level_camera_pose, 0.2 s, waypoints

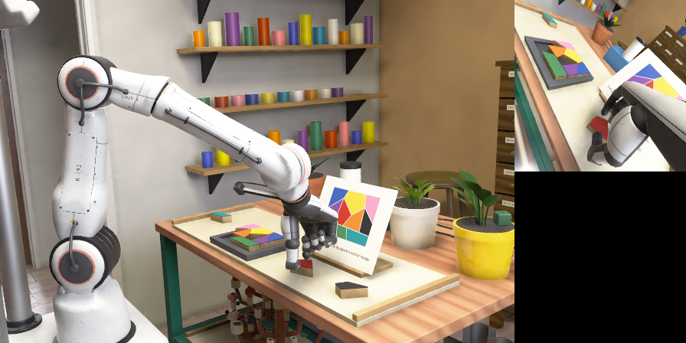R 85 454 1147, 0 100 0, 44 0 90, 27, tips 23 33 155, 23 100 156, 9 62 105, -14 57 94, -30 55 84. Base. Camera 483, -1 20 98, 100 4 0
R521613537500600500544500590027t500500500i500500500m500500500r500500500l500500500 B500500500

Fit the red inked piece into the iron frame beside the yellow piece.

R522613537500600500544500590017t501507500i501495500
